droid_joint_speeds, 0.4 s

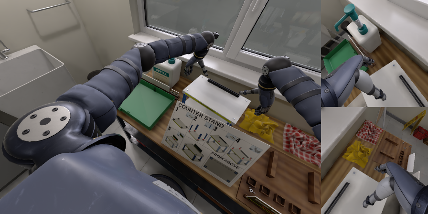R joints 79 10 -78 55 59 -96 141, 682 -87 271, 21 37 -90, -5 -92 -39, 96, tips 15 -12 123, 21 104 125, 4 106 126, -13 107 122, -28 104 102. L joints 82 22 -84 47 67 -82 110, 724 225 269, 10 -43 -90, -19 -89 41, 96, tips 15 12 123, 21 -106 124, 4 -106 125, -13 -107 121, -28 -104 102. Torso joints 798. Base. Head 37 54. Camera 108 44 740, 47 35 -81, 60 -80 0

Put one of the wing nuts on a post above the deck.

[0.01, 0.01, 0.01, 0.03, 0.00, -0.02, 0.01, 0.00, 0.000, 0.000, 0.000, 0.000, 0.002, 0.000, 0.000, 0.000, 0.000, 0.000, 0.000, 0.000, 0.000, 0.000, 0.000, 0.01, 0.01, 0.01, 0.02, 0.00, -0.02, 0.00, 0.01, 0.000, 0.000, 0.000, 0.000, 0.000, 0.000, 0.000, 0.000, 0.000, 0.000, 0.000, 0.000, 0.000, 0.000, 0.000, 0.000, 0.000, 0.000, 0.000, 0.00, 0.00]
